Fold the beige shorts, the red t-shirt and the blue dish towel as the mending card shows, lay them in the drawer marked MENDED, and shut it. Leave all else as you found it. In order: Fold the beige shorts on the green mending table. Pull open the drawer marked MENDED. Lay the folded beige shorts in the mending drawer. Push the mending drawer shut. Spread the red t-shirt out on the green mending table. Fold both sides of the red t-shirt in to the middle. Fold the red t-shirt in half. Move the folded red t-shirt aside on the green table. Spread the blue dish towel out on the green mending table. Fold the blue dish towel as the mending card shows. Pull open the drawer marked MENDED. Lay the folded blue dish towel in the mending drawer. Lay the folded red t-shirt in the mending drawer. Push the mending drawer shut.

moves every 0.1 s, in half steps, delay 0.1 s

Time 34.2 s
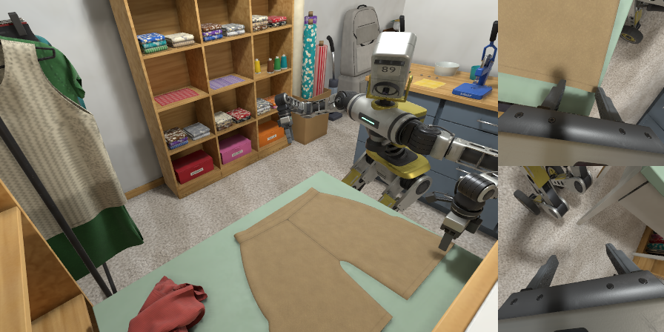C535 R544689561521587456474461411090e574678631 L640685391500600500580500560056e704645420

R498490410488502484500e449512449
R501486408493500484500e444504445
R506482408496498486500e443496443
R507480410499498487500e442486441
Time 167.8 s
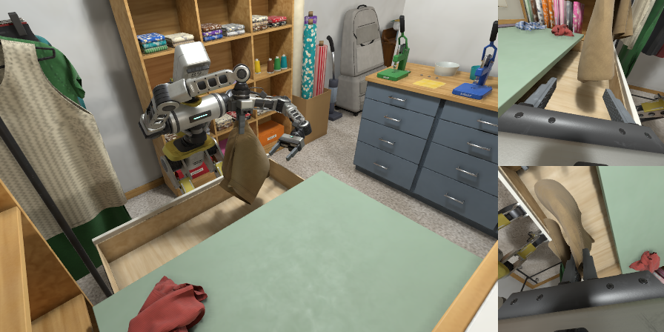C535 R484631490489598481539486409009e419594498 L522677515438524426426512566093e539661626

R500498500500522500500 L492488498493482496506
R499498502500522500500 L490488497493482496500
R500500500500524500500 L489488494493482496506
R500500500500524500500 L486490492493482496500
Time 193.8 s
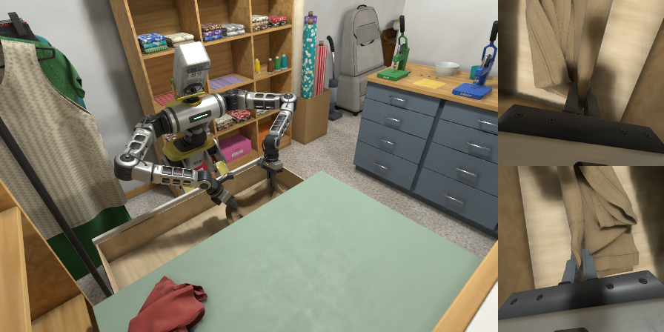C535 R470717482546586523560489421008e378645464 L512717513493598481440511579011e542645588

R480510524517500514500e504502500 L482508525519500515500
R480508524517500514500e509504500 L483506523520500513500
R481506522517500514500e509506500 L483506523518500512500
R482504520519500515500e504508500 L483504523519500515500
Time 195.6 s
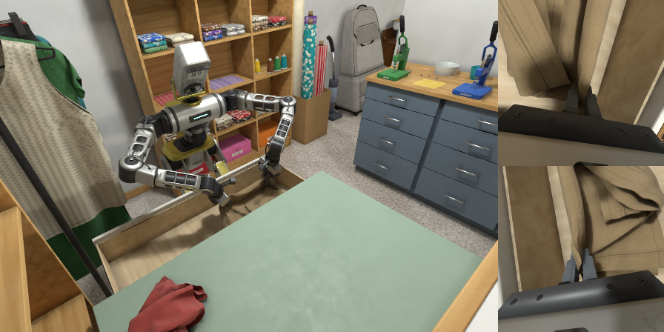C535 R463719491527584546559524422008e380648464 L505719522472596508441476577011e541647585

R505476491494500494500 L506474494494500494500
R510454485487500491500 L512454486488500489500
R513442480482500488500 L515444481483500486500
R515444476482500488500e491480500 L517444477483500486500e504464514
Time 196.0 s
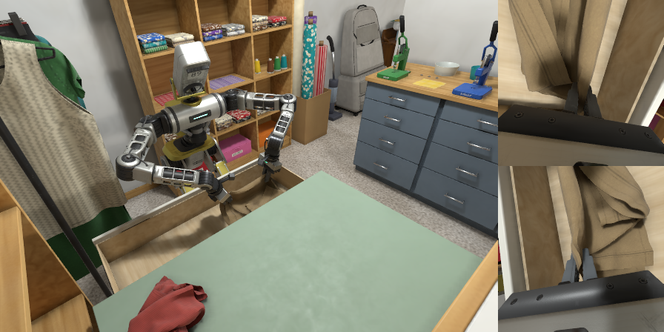C535 R465713489531585541559516421008e379645464 L507713520477597502440484578011e542645586

R518448475483498486500e490468501 L519448478483500486500
R519452474483500486500 L520452476484500487500
R521454470482500488500 L521454473483500489500
R522456468483500489500 L524456468484500487500
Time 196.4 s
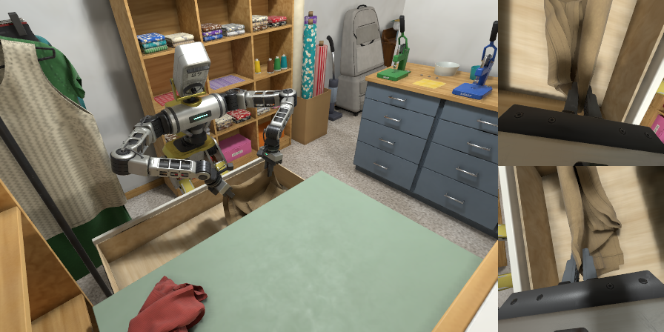C535 R469703484540587530560500420008e377639464 L510702515486598490439500579011e542639588

R526458464485500490500 L528458465484500487500
R527462462483500489500 L529460463486500488500
R527468462483500489500 L529466463484500487500
R526472464484500487500 L528474465484500487500
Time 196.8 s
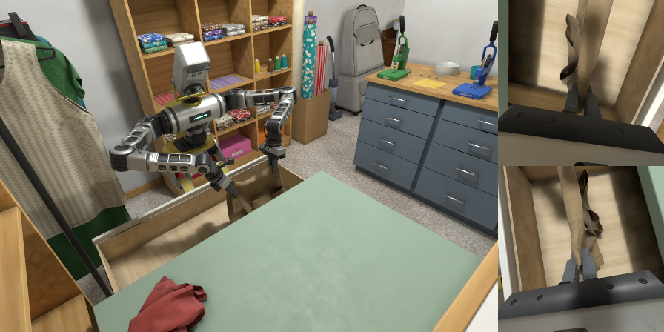C535 R474695477547586520560486421008e377635465 L516694508494598479440514579011e542635588

R525478466486500488500 L526480469485500490500
R524484468485500490500 L523484469487500491500
R523488469487500491500 L522486471488500489500
R521490470487500491500 L522488471486500488500
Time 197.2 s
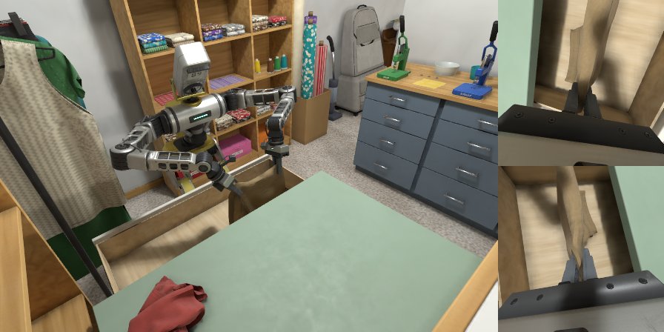C535 R479691470554584512558474423008e378634465 L521690501502595469441526577011e542634587

R519492474485500490500 L521492473485500490500
R518494475487500491500 L520496476487500491500
R510496485491500495500 L512496486
R504498493 L504498493
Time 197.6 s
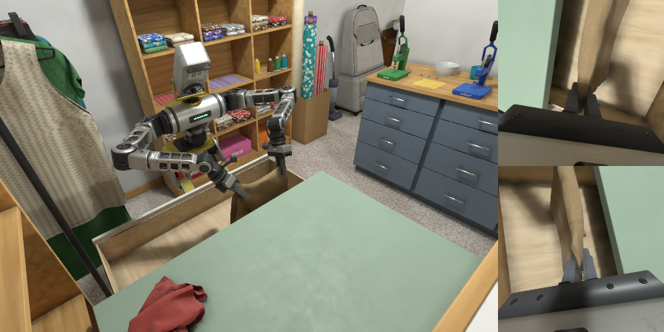C535 R483690465559581505556464426008e379634465 L525689496508592461444537574011e542635587

R499498497498500499500 L501498498
hold
hold
hold
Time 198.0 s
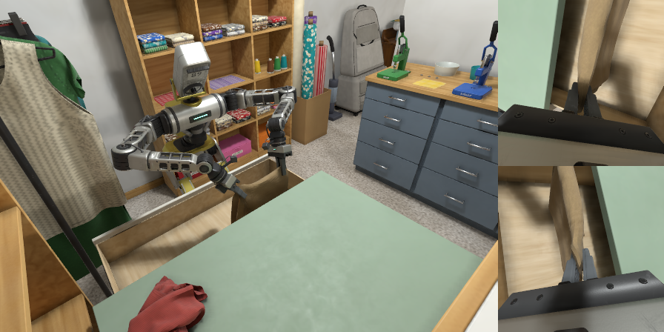C535 R483690465559580504556463426008e379634465 L525689496508592461444537574011e541635587

hold
hold
hold
hold
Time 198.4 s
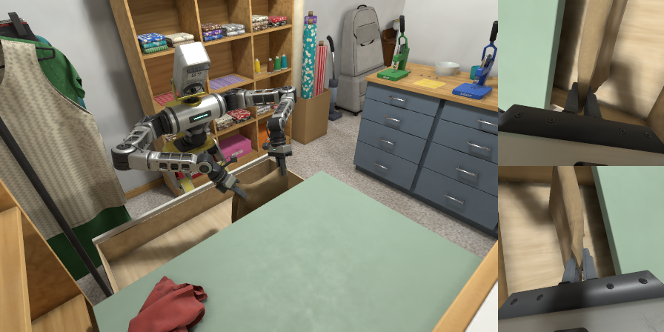C535 R483690465559580504556463426008e379634465 L525689496508592461444537574011e542635587

hold
hold
hold
hold
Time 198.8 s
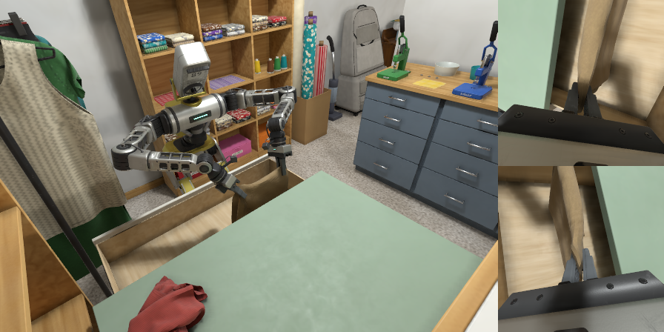C535 R483690465559580504556463426008e379634465 L525689496508592461444537574011e542635587

hold
R492500511504500505500 L492502511505500503500e501494503
R483502523510500507500 L483504523510500507500e500488504
R478506529511500508500 L479506530511500508500e501492507
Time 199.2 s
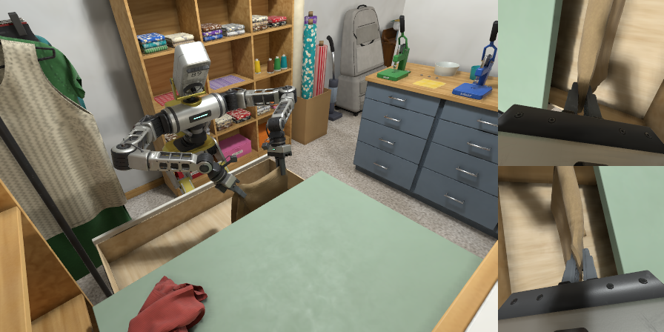C535 R482690467557582507557467425008e379634465 L523689498506593464443533575011e542633587

R476508528513500509500 L478508529511500508500e502504505
R475510530513500509500 L477510531513500509500e502502505
R476514532513500509500 L477514535515500510500
R472518535516500513500 L476518537517500511500
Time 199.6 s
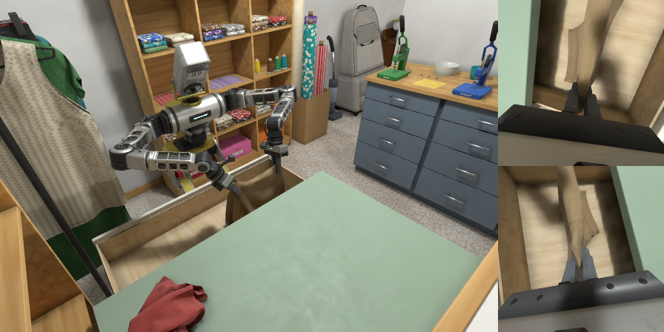C535 R477692473552584514558477422008e377634465 L519691504500596471441524577011e542634588

R471522537517500514500 L473524538517500514500
R471530537519500515500e498508499 L470530538519500515500
R470538538521498516500e503510499 L472536539522500514500
R470542538520498518500 L472542539521500516500
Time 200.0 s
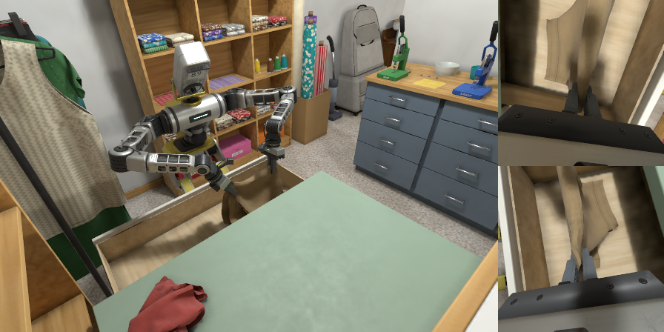C535 R471698482542586527560496420008e377636464 L512698513489598486439505579011e542636588

R472544535520500518500 L474544536521500516500
R474542531521500516500 L476542532523500517500
R476544528523500517500 L479544527523500517500
R480546524523500517500 L481546526523500517500
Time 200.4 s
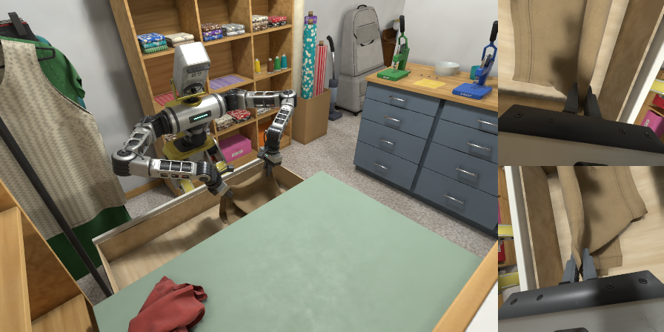C535 R465708489532586541560515421008e378641464 L507707520477597501440485579011e542641586

R483548523522500519500 L482548525523500517500
R482552520522500519500 L484550521523500517500
R486550517521500516500 L488548518521500516500
R492532511513500509500 L493530510515500510500
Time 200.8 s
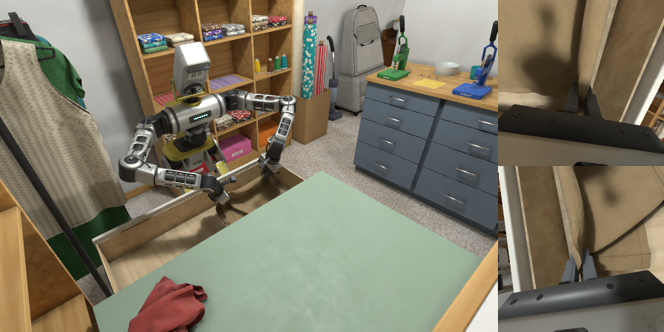C535 R462718493522581554556535425008e382649464 L504718524466592517443465575011e540648582

L498510504
hold
hold
hold
hold
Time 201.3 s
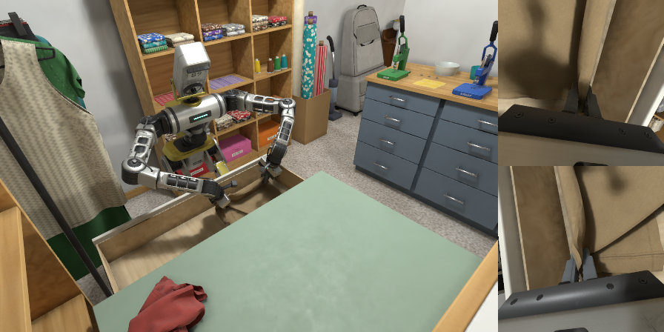C535 R461719494521580556556537426008e382650465 L503719525464591519443463574011e540649581

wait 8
R505502491490498493500 L506502494490500493500
R510502485481498485500 L512504486479500484500
R512502482475500482500 L514504483474500481500
R510504481474502481500 L514504483475500482500e506486519
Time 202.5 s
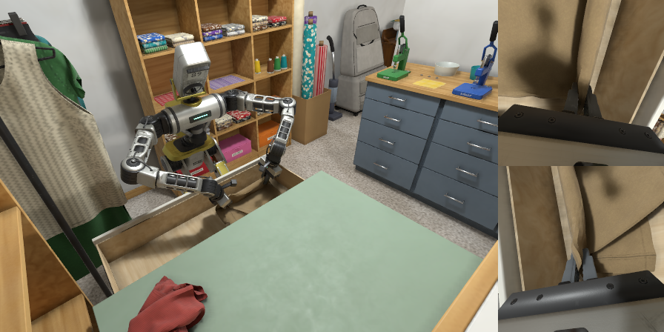C535 R463720492525583550558529424008e381649464 L504719523469594512442471576011e541648583

R512504482474500481500 L514502483476500480500e505486516
R512502482475500482500 L514502483475500480500e506490519
R513504480475500482500 L514504483474500481500e506492519
R513502480475500482500e491484500 L514502483475500482500e505494516
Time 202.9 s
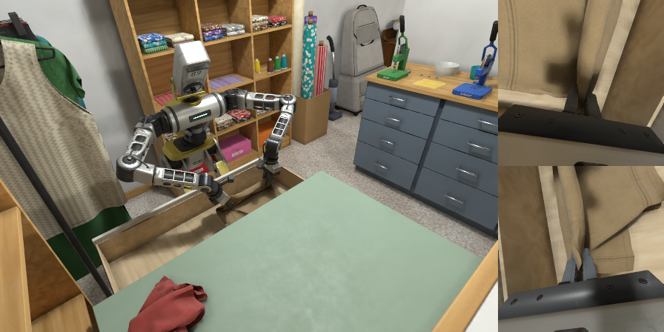C535 R466721488538587532560504420008e378646464 L508720519485598492439497579011e542645588

R513500480475500482500 L517500482478500481500
R513500480475500482500 L516502483478500481500
R513502480475500482500 L515502481475500482500
R512502482477500483500 L514502483477500483500
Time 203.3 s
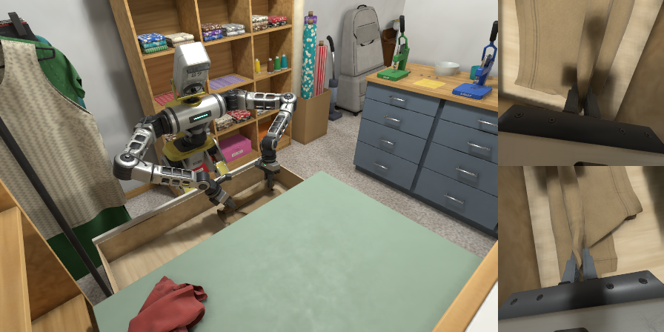C535 R469721484550585517559481422008e377644464 L511720515497597475440519578011e543645591

R507502488485500490500 L510500490486500488500
hold
hold
hold
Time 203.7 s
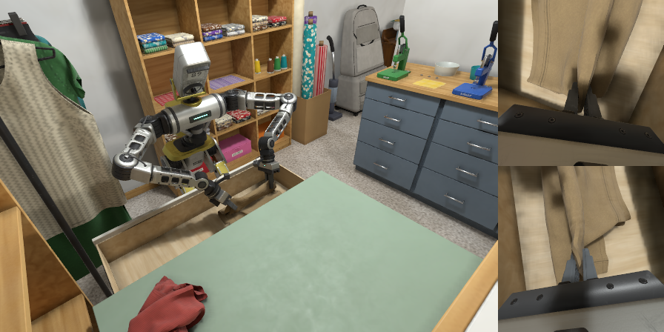C535 R470721482555583510558471424008e376644464 L512720513504594467442529576011e543646592

R501478498502500501500 L501478498502500501500
R502454496504500502500 L504456497504500502500
R504442493503500504500 L505444496504500502500
R505446491504500505500 L507446492504500502500
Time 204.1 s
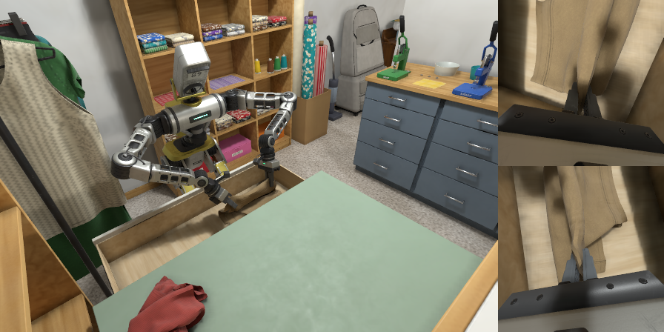C535 R470716482555583511558472424008e375642464 L512716513503595468442528576011e543644592

R507448490 L507448490504500502500
R509448487504500502500 L509446487504500502500
R511448483500500500500e504472502 L513446484500500500500
R517446477495500497500 L519446478495500497500
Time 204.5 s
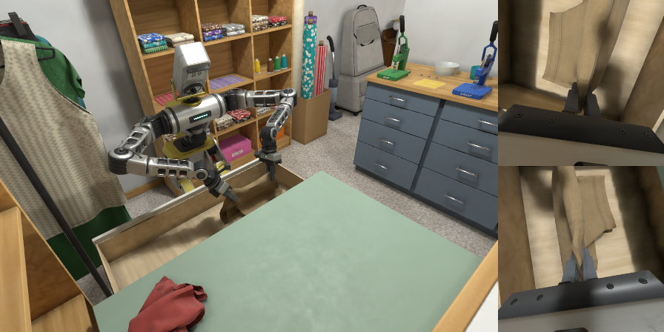C535 R472704479553584513559476423008e375636465 L514703510501595470441525577011e543638591

R521448473491500495500 L521448473492500493500
R524450468492500493500 L524450468492500493500
R526454464492500493500 L526454464492500493500
R526462464492500493500 L528462465492500493500
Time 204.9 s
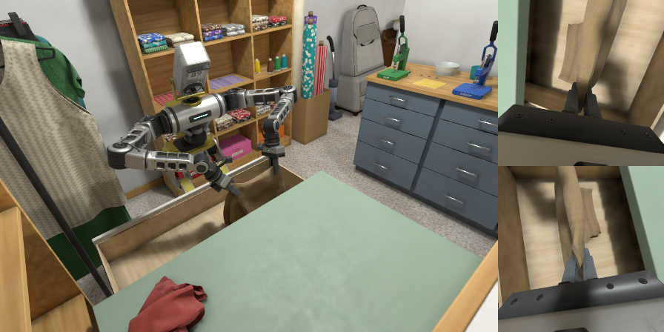C535 R477693473556582509557469424008e376632465 L519692504504594465442531576011e542634590

R525470466491500495500 L527470467492500493500e495482488
R525476466491500495500 L525476466492500493500
R525480466492500493500 L527480467492500493500
R525484466492500493500 L527484467492500493500
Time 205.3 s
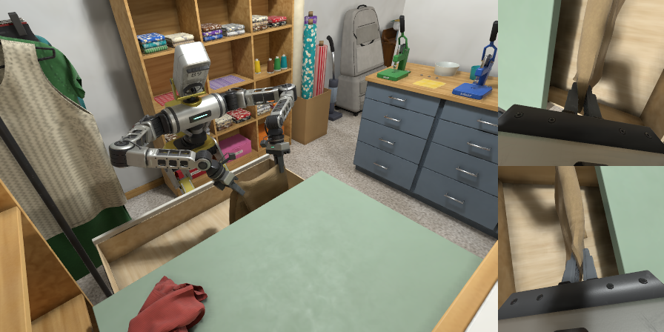C535 R482687467559581505557463426008e379631465 L524687498508592461444537574011e541632588

R526488464492500493500 L525488466492500493500
R523492467492500493500 L524492468492500493500
R513496480 L518496480
R505498491
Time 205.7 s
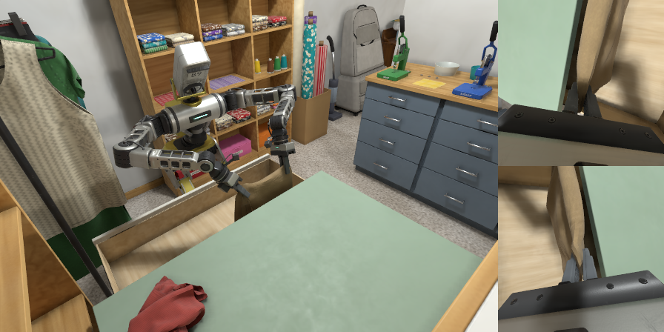C535 R487685459562578501555457428008e382632465 L529684490512589456446543572011e541632584

hold
hold
hold
hold
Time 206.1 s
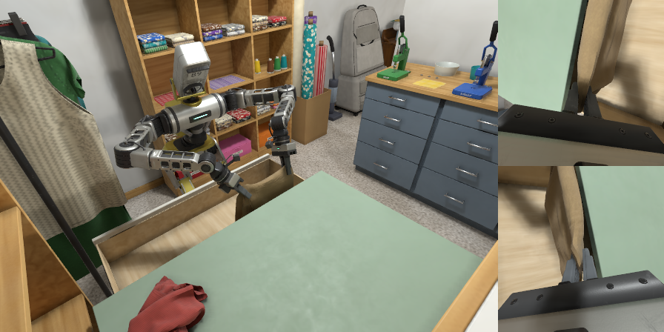C535 R488685458563578500555456428008e382632465 L530684489512589455446544572011e541632584

hold
L500498500
hold
hold
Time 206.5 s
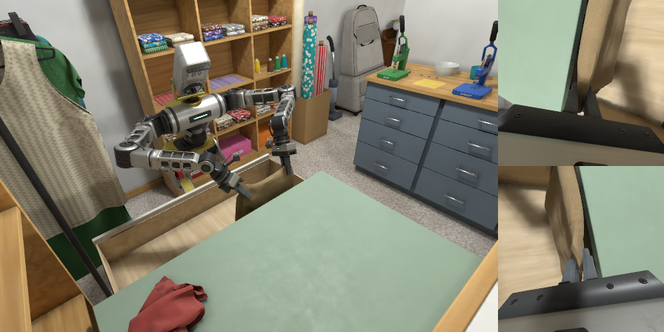C535 R488685458563578500555456428008e382632465 L530684489512589455446544572011e541632584

hold
hold
hold
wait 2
R507500492498500499500 L507502492498500499500
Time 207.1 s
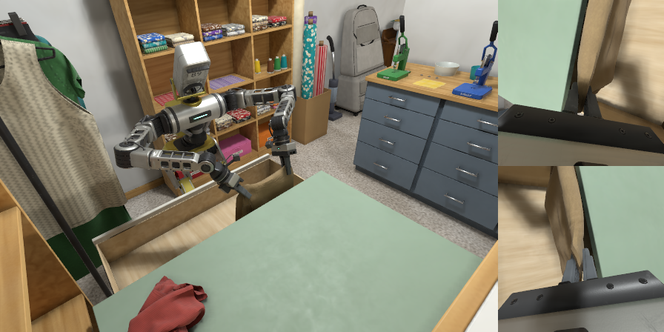C535 R488685458563578500555456428008e382632465 L530684489512589455446544572011e541632584

R511502483496500498500 L513504484496500498500
R511506483496500498500 L513506484496500495500
R507510492496500498500 L507508490
R500514500 L500514500
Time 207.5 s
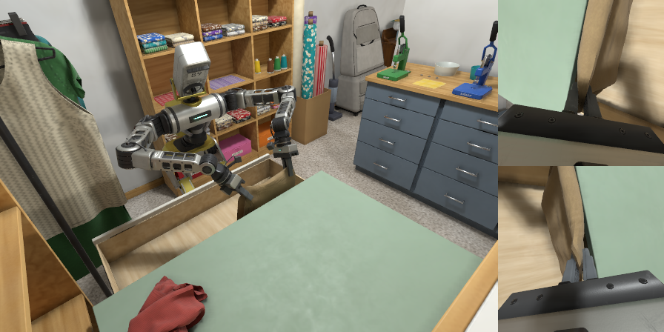C535 R490685456563577499554455429008e384633465 L532685487513588454446546571011e540633583

R494520506502500501500 L495520509502500501500
R489526512504502502500e496500500 L490526515503500504500
R484532517504502502500 L488532518503500504500
R482534520504500505500 L486536522505500503500
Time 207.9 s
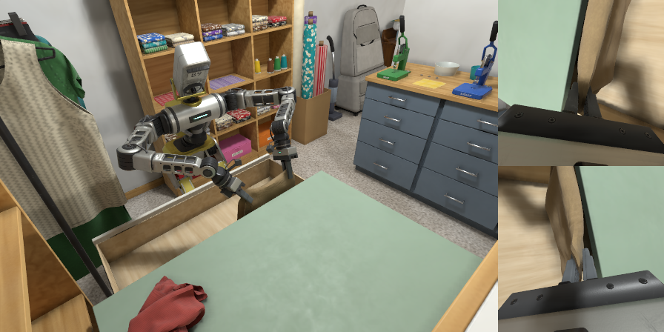C535 R489691458563578499554456428008e383634465 L530690489512588454446544571011e541635584

R480538524506500506500 L482538525507500504500
R478540529508500507500 L479540530509498505500
R473544533508500507500 L475544534508500507500
R472544535506500506500 L474544536508500507500
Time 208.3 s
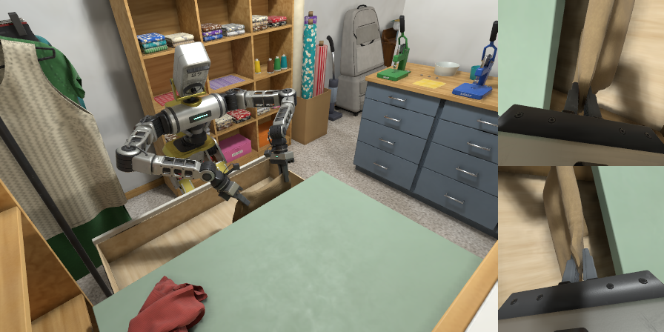C535 R485698462560580503555461427008e382636464 L527697493510590458445540573011e541638585

R471542537508500507500 L474542536508500507500
R470540538513500509500 L472538539511500508500e502508508
R469540540517500511500e500504500 L469538540517500511500e501504503
R469536540517500514500e496510500 L470538543520500513500
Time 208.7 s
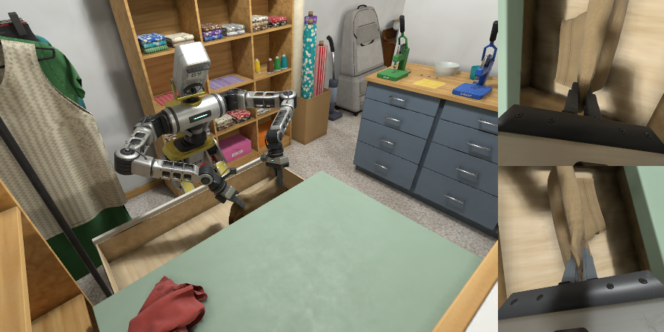C535 R479707470556582508557469424008e380639464 L521706501505593464443532575011e542641587

R467536541519500515500 L467536544519500515500
R467528541519500515500 L468528542519500515500
R469524540519500515500 L472524539519500515500
R471522537521498516500 L474522536521500516500
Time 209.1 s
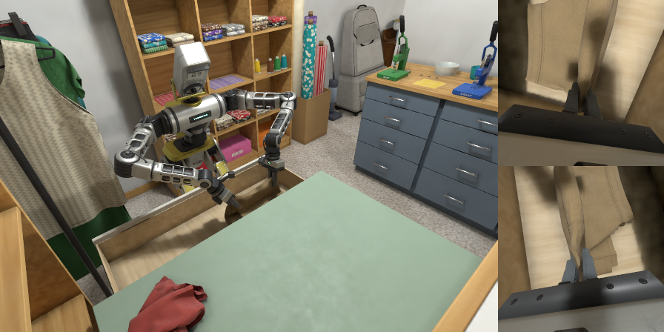C535 R472715480547586521560487421008e379642464 L513714511494598479440513579011e542644588

R473518533523498517500 L475518534525500518500
R477514531524500520500 L476514532525500518500
R477512531524500520500 L478512532525500518500e496504486
R478508529525500518500 L480508528525500518500e496504486
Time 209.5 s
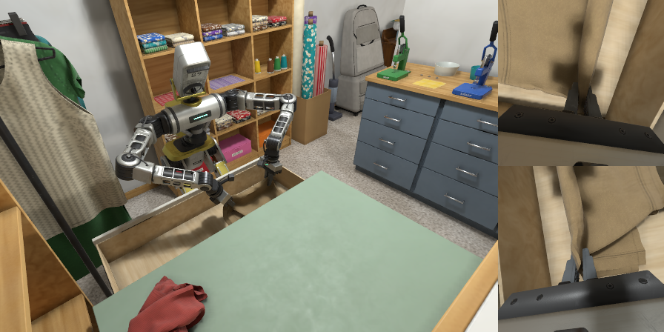C535 R467718486537586534560506420008e379645464 L509718517483598494440495580011e542645587

R480506524523500517500 L480504524523500517500e496508486
R488504514514500512500 L487504516515500510500e498508492
Le499502497
hold
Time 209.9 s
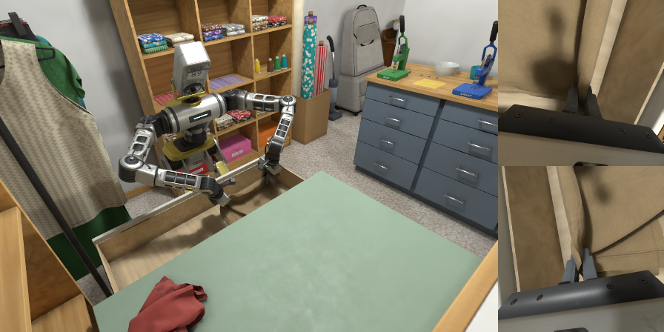C535 R463720491527584547558524423008e381647464 L505719522472596508441476577011e541647584

hold
R499500502500500500510 L499500502500500500510
R496498503500500500528 L498498504500500500525
R497496501 L499496502
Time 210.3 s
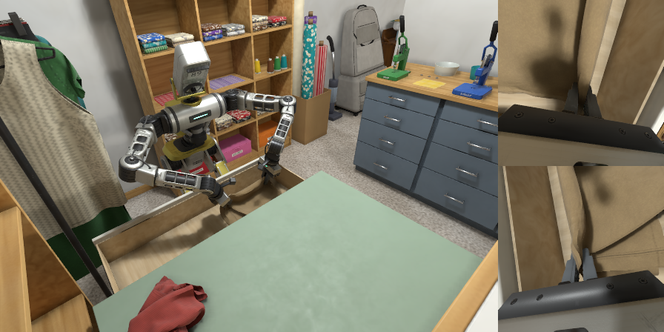C535 R463719492527584547558525423032e381647464 L505719523472596508441476577031e541647584

R500494500 L500494500
R500490500 L501490498502500501500
R499484497502500501500 L503484499
R501474494 L504476497501500503500
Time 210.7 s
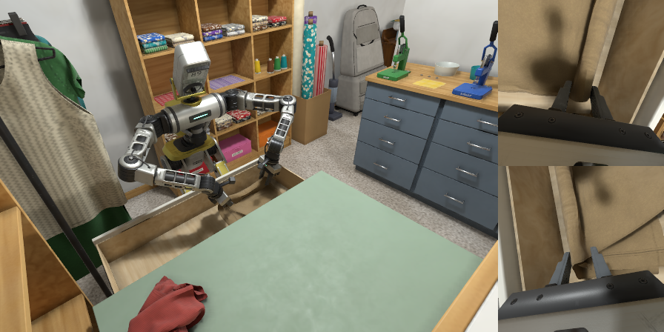C535 R463718492527584547558525423036e380646464 L505718523472596509441476577036e541646584

R500466491502500501500 L506468497501500503500
R499458488 L511460497502500501500
R499452486502500501500 L512452495502500501500
R499444481504500502500 L513446493502500501500
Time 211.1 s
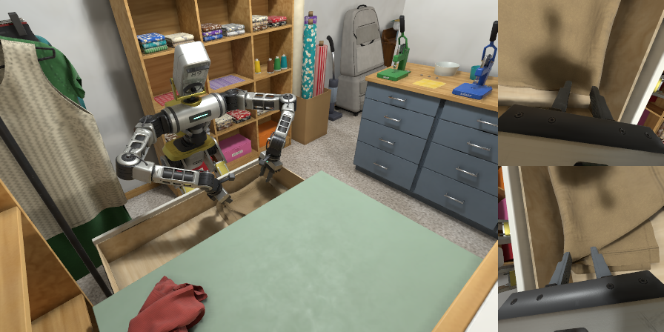C535 R462710489526584548558526423036e379643464 L506710522471595510441474577036e541643585

R498446483 L513446493504500502500
R499464488 L509464496
hold
hold
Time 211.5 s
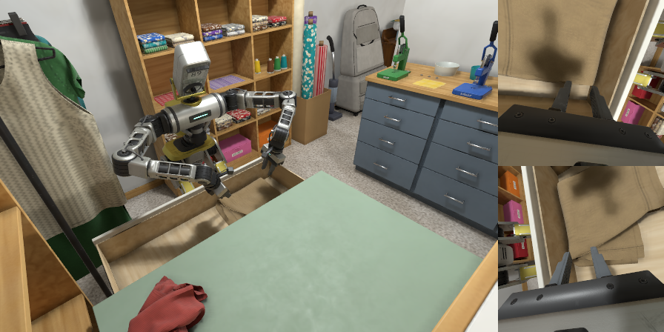C535 R462701486526583549558527423036e378640464 L509701521470595511442473576036e541640585

hold
hold
R501468485489500499500 L490474497495500497493e500478504
R502434471477498497500e491450504 L479448493489500492486
R502420462471498496500e490442506 L473436492486500488500
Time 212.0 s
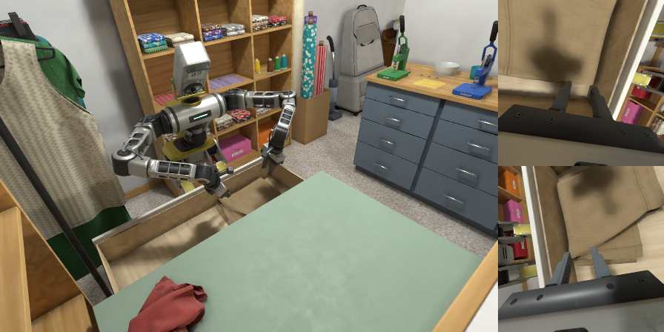C535 R462699485526584547558525423036e377638464 L508699521470595510442474577029e541638585

R501428460472498496500e489448508 L468446492487500491493
R500434457473498495500 L463460493489500492500
R500438457473498495503 L455474494489500492500
R502444454477500497500 L446486496489500492500
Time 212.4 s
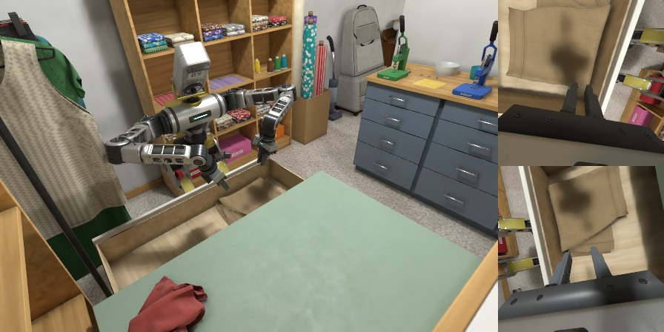C535 R463681476529592527560504420036e375625466 L500687519479598500440487579015e541630585

R502450451481502501504 L434496496490500490495
R502452449483502502500 L418502501490500490500
R502454446483502502504 L401502506490500490500
R501454444483502502500 L393502508490500490500
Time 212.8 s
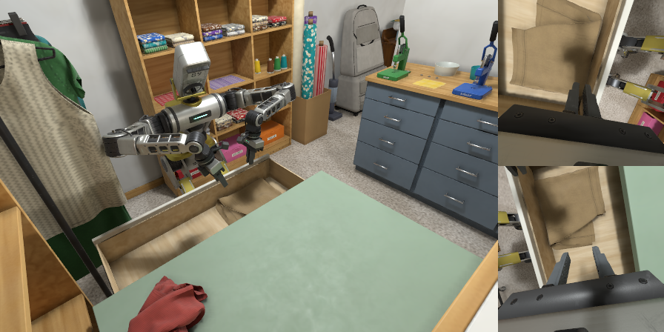C535 R463672467529595515560494420043e375621467 L487686518485599493439497579009e539628580

R501456444483502502503 L393502508490500490497
R502458442483502502500 L398504508490500490500
R501462439484500500503 L408504507488500489495
R500464436484500500500 L427504501489500492500
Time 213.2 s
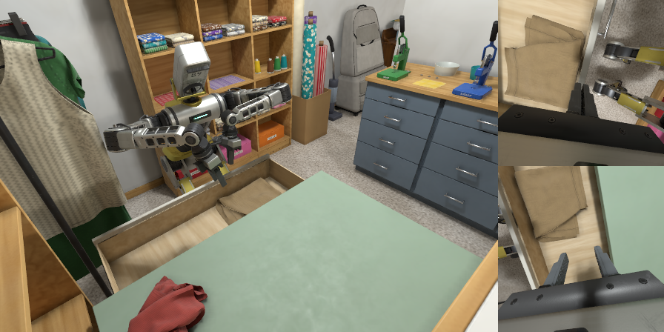C535 R463661453528596501559484420053e379617469 L462687520494599484440510579000e526621561

R501468435483502502504e520482506 L447506497489500492500
R502470433483502502500e523478508 L468514492492500493500
R501472430483502502503e524486506 L481528490494500494500
R501478426483502502500 L490548490495500497500
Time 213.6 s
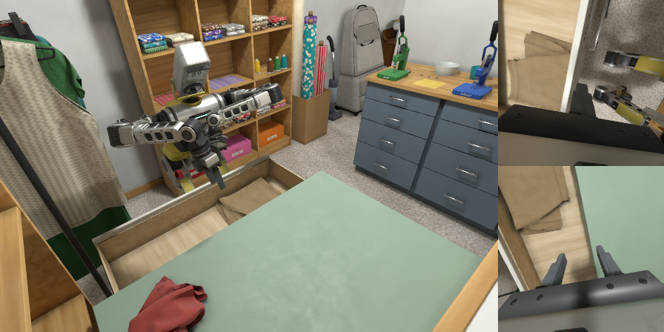C535 R463655440527596491558477422057e382614470 L452688520500597477441518578000e519619554

R501482430486502501500 L491562491495500497500
R500490457490502501500 L496574491495500497500e482532474
L500574491495500497500
R501500498 L501548494
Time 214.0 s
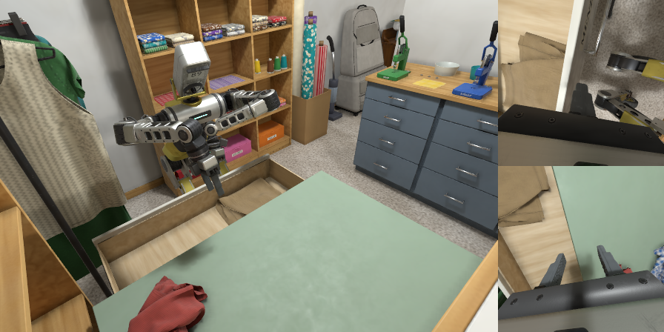C535 R463651427525595481558470424060e387613470 L450701518503596474441523578000e515625548

L501518498
hold
hold
L504498493499500497500
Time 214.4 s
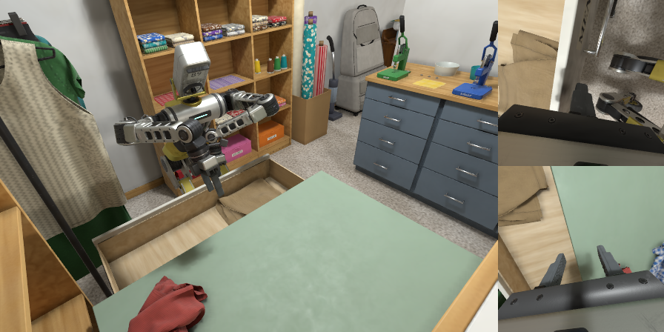C535 R464651427525595481558469424060e387613470 L450707517503596472441524577000e514628547

L509500487497500496500
L513500484495500497500
L515500481495500497500
L518500475492500493500
